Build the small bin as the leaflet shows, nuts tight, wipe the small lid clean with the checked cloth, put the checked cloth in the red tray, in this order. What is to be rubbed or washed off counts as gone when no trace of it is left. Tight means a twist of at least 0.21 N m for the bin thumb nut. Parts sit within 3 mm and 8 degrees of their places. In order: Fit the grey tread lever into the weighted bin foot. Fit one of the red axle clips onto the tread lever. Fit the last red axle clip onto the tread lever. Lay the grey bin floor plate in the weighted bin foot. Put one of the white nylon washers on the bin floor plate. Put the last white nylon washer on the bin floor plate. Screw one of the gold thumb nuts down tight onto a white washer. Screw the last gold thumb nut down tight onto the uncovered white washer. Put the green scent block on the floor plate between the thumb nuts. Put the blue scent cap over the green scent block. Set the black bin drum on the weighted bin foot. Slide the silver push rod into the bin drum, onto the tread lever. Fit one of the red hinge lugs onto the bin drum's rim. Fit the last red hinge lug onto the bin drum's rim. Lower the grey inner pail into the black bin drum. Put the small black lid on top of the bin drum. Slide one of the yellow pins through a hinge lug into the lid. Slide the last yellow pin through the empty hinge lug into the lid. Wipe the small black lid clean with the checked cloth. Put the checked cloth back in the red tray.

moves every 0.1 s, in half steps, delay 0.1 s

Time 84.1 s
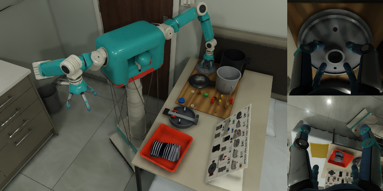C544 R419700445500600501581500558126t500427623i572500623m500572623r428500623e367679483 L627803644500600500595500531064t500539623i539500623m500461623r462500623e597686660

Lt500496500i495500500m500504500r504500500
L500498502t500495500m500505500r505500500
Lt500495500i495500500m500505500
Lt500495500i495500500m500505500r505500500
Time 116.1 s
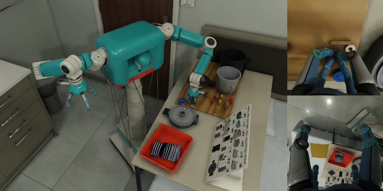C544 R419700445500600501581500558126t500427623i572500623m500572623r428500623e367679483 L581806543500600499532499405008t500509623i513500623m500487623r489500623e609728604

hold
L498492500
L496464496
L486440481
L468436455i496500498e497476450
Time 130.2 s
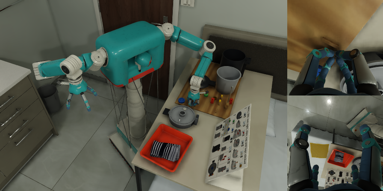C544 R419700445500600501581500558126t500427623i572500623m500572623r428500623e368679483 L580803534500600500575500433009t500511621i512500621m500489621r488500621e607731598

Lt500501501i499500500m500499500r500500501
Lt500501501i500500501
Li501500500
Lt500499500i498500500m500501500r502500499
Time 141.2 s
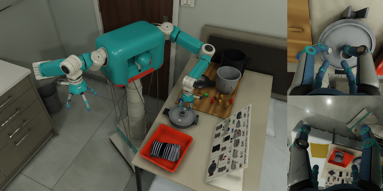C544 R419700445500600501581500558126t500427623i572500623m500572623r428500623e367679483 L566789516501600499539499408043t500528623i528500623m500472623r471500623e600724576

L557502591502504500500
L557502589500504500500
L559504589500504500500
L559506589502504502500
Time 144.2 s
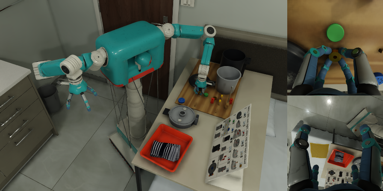C544 R419700445500600501581500558126t500427623i572500623m500572623r428500623e367679483 L598805565500600500531500405024t500519624i519500624m500481624r482500624e612717627

Lt500492496i490500495m500512494r511500494
Lt500486493i482500490m500520489r519500489
Lt500483491i477500486m500525485r524500485
Li477500487m500524486r523500487
hold
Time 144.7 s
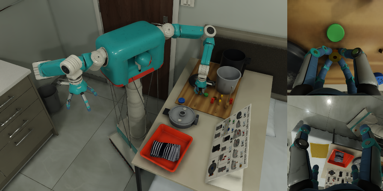C544 R419700445500600501581500558126t500427623i572500623m500572623r428500623e367679483 L598806566500600500531500405021t500518623i518500623m500483623r483500623e612717627

Li478500488
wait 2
L498474498500494500500
L493452495500482500500
L482452476500462500500
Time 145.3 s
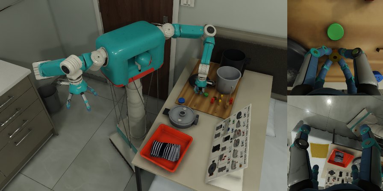C544 R419700445500600501581500558126t500427623i572500623m500572623r428500623e367679483 L598802565500600500534500406021t500518623i518500623m500483623r483500623e612717627

L468462455500442500500
L452468436502434502500
L445470425502432502500
L440472419500432500500e494530414
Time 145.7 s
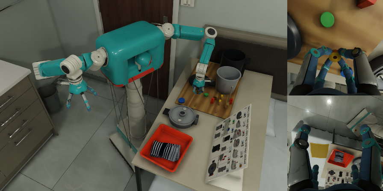C544 R419700445500600501581500558126t500427623i572500623m500572623r428500623e367679483 L590795554500600500570500429021t500518623i518500623m500483623r483500623e612718621

L436474418500432500500e487530409
L435478414500430500500e479532404
L436480416500432500500
L438484422500432500500
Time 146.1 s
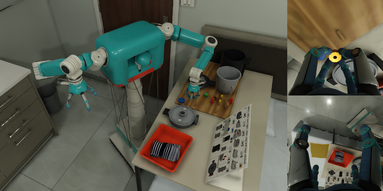C544 R419700445500600501581500558126t500427623i572500623m500572623r428500623e367679483 L577790536500600500596500473021t500518623i518500623m500483623r483500623e610725601

L445490427500430500500
L456500440500430500500
L466506457500436500500
L482504478500460500500
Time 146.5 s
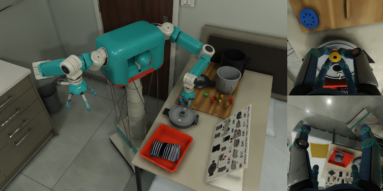C544 R419700445500600501581500558126t500427623i572500623m500572623r428500623e367679483 L566789521500600500597500523021t500518623i518500623m500483623r483500623e602731584

L493500495
hold
L500498502
hold
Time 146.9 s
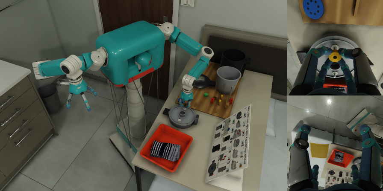C544 R419700445500600501581500558126t500427623i572500623m500572623r428500623e367679483 L564790519500600500594500535021t500518623i518500623m500483623r483500623e600733581

L500504502
L500512504
L500514504500500498500
L498514502
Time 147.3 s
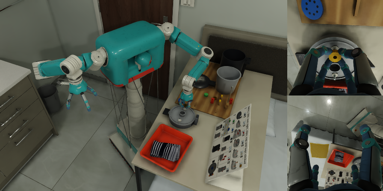C544 R419700445500600501581500558126t500427623i572500623m500572623r428500623e367679483 L565792519500600500594500535021t500518623i518500623m500483623r483500623e600734582

L498514500
L498518502
L500518502
L500504502
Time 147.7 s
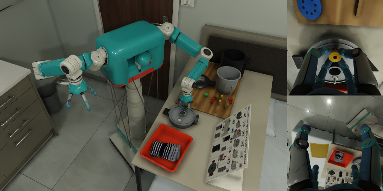C544 R419700445500600501581500558126t500427623i572500623m500572623r428500623e367679483 L564796519501600500594499535021t500518623i518500623m500483623r483500623e599735582

hold
hold
L500498504500544500500
L500498504500586500500
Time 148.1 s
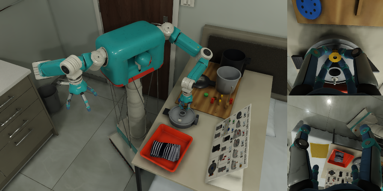C544 R419700445500600501581500558126t500427623i572500623m500572623r428500623e367679483 L564796519501600500595499531021t500518623i518500623m500483623r483500623e599736582

L500498504500602500500
L500498502500604500500
L500498502502606500500
L500498502500606500500
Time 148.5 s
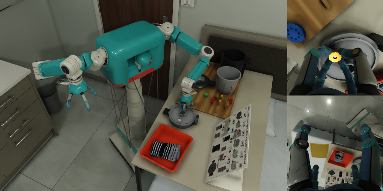C544 R419700445500600501581500558126t500427623i572500623m500572623r428500623e367679483 L564796519500600500590500457021t500518623i518500623m500483623r483500623e600731581

L500498502500604500500
L500498502500604498500
L502498502500604498500
L502498502500604500500
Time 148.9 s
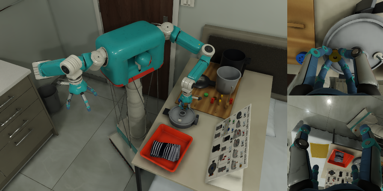C544 R419700445500600501581500558126t500427623i572500623m500572623r428500623e367679483 L564796519501600500534500406021t500518623i518500623m500483623r483500623e601727579

L502498502500604500500
L500498502500604500500
L500498502500604500500
L500498502500604500500
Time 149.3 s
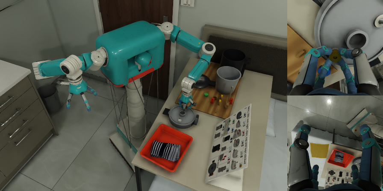C544 R419700445500600501581500558126t500427623i572500623m500572623r428500623e367679483 L564796519501600500458501409021t500518623i518500623m500483623r483500623e601723577

L500498502500604500500
L500498502500604500500
L500498502500606500500e501478492
L500498502500606500500
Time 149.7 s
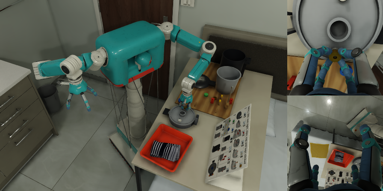C544 R419700445500600501581500558126t500427623i572500623m500572623r428500623e367679483 L564796519500600500406501465021t500518623i518500623m500483623r483500623e602720576

L500498502500604500500
L500498502500604500500
L500498502500604500500
L498498502500604500500
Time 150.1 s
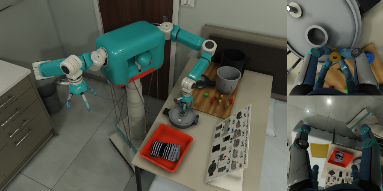C544 R419700445500600501581500558126t500427623i572500623m500572623r428500623e367679483 L564796519500600500409500541021t500518623i518500623m500483623r483500623e602716574

L498498502500604500500
L498498502500604500500
L498498502500604500500
L498498502500606500500
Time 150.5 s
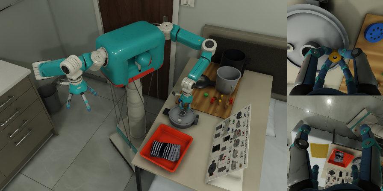C544 R419700445500600501581500558126t500427623i572500623m500572623r428500623e367679483 L564796519500600500464500593021t500518623i518500623m500483623r483500623e601713573

L498498502500604500500
L498498504500598500500t500488494i483501491m500518491r517501491
L500498504500562500500t500496499i494500498m500506498r506500498
L500498504500522500500t500501500i501500500m500499500r499500500
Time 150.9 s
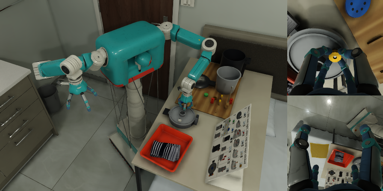C544 R419700445500600501581500558126t500427623i572500623m500572623r428500623e367679483 L564796519500600500535500594021t500518623i518500623m500483623r483500623e601711572

Lt500502500i502500500m500498500r498500500
Lt500503500i503500500m500498500r497500500
Lt500504500i504500500m500497500r497500500
Lt500503500m500498499
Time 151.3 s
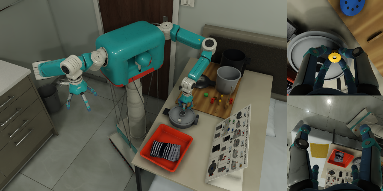C544 R419700445500600501581500558126t500427623i572500623m500572623r428500623e367679483 L565796519500600500538500592028t500520623i521500623m500479624r480500623e601711572

Li502500500m500498499
hold
Lm500498500r498500500
L498496500500492500500t500501500m500499500
L498496500500454500500
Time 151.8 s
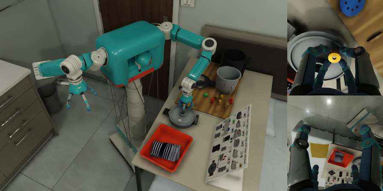C544 R419700445500600501581500558126t500427623i572500623m500572623r428500623e367679483 L565796520500600500538500592032t500523623i523500623m500477623r478500624e601711572

L498498500500414500500
L500498500500394500500e500506502
L500498500500390500500
L498496500500390500500
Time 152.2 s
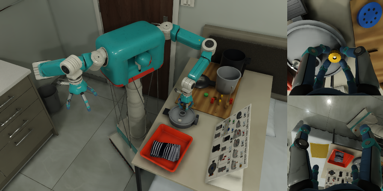C544 R419700445500600501581500558126t500427623i572500623m500572623r428500623e367679483 L564796519500600500486500599033t500524623i523500623m500477623r477500624e601712573

L498498502500390500500
L500498502500390500500
L500498502500392500500
L500496500500390500500
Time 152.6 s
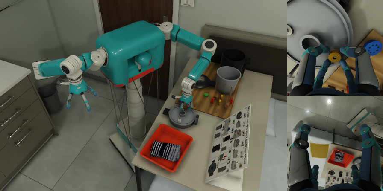C544 R419700445500600501581500558126t500427623i572500623m500572623r428500623e367679483 L564796519500600501418500557033t500524623i523500623m500477623r477500624e602715574

L500496500500390500500
L500498500500390498500
L498498502500390498500
L498496502500390500500
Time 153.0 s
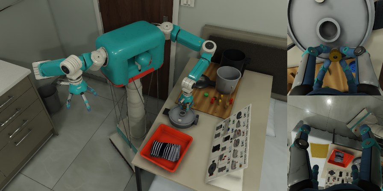C544 R419700445500600501581500558126t500427623i572500623m500572623r428500623e367679483 L565796519501600500402501478033t500524623i523500623m500477623r477500624e602718575

L498498502500390500500
L500498500500392500500
L500498500498390500500
L500498502500390500500e501512506
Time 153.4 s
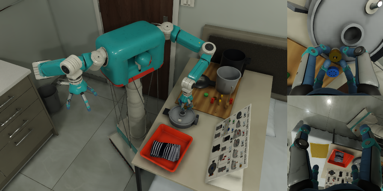C544 R419700445500600501581500558126t500427623i572500623m500572623r428500623e367679483 L564796519500600501449501414033t500524623i523500623m500477623r477500624e602722577

L500498502500390500500
L500496500500390500500
L498496500500392500500
L498498502500390500500
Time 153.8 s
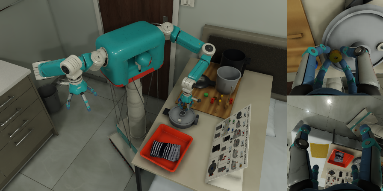C544 R419700445500600501581500558126t500427623i572500623m500572623r428500623e367679483 L565796519500600500529500404033t500524623i523500623m500477623r477500624e602725578

L498498502500390500500
L498498500500390500500
L500498500500390500500
L498498500500390500500
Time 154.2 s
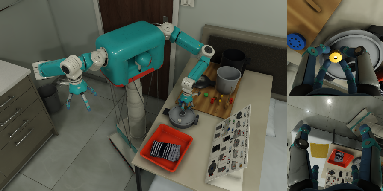C544 R419700445500600501581500558126t500427623i572500623m500572623r428500623e367679483 L564796519501600500594499466034t500524623i523500623m500477623r477500624e600732581

L498498502500390500500
L500498502500392500500
L500498500500398500500t500496500i496500500m500504500r505500500
L500498500500436500500t500495500i495500500m500505500r506500500
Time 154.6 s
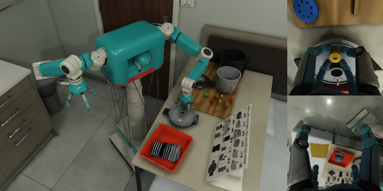C544 R419700445500600501581500558126t500427623i572500623m500572623r428500623e367679483 L564796520501600500593499536034t500524623i523500623m500477623r477500624e599736582

L500498500500476500500i495500500r506500500
Lt500495500i495500500m500505500r506500499
L498498502t500495500i499500500m500501500r502500499
Lt500498499i495500498m500504498r506500498
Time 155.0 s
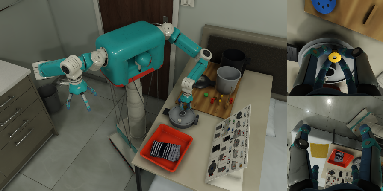C544 R419700445500600501581500558126t500427623i572500623m500572623r428500623e367679483 L564796519501600500579499561024t500518623i519500624m500480624r482500624e598738582

Lt500492495i486500493m500513493r514500493
L498500502500508500500t500487492i479500488m500521488r523500487
L500498502500546500500t500485492i477500487m500523488r525500486
L500496502500588500500e509472491
L498496502500606500500
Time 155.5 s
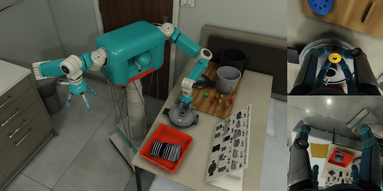C544 R419700445500600501581500558126t500427623i572500623m500572623r428500623e367679483 L564796519501600500587499549021t500517622i517500622m500482622r483500623e598737582

L498496502500610500500
L498496502500610500500
L500498502500610500500
L500498502500610500500
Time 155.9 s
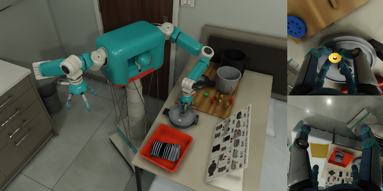C544 R419700445500600501581500558126t500427623i572500623m500572623r428500623e367679483 L564796519500600500596500471021t500517622i517500622m500482623r483500623e600731580

L500496502500608498500
L500496502500610498500
L500496504500610500500
L500496504500610500500
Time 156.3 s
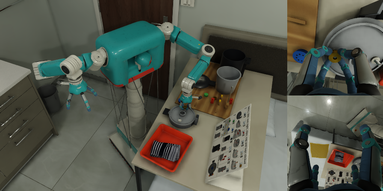C544 R419700445500600501581500558126t500427623i572500623m500572623r428500623e367679483 L564796519501600500544500410021t500517622i517500622m500482623r483500623e601727579

L500496502500610500500
L500496504500608500500
L500496504500610500500
L500496502500610498500
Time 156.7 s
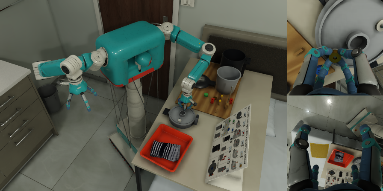C544 R419700445500600501581500558126t500427623i572500623m500572623r428500623e367679483 L564796519500600500465500407021t500517622i518500623m500482623r483500623e602723577

L500496502500610498500
L500496502500608500500
L502496502500610500500
L500496502500610500500e501478494
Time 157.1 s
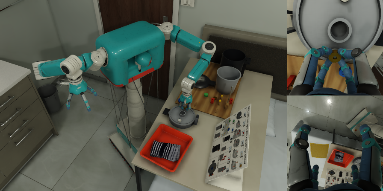C544 R419700445500600501581500558126t500427623i572500623m500572623r428500623e367679483 L564796519501600501407501462021t500517622i518500623m500482623r483500623e602719575

L500496502500610500500
L500496502500610500500
L500496502500610500500
L500496502500610500500
